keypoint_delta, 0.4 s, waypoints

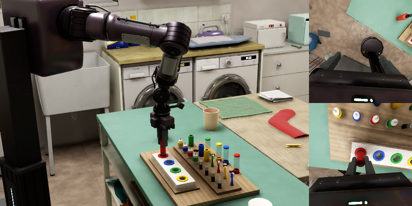R 11 697 1555, 0 100 0, 54 0 -84, 22. L -384 274 1967, 0 100 0, 69 0 -72, 110. Base. Camera 809, -1 32 95, 100 3 0

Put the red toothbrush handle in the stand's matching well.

R500522499512501483488501519 L500500500 B500500500
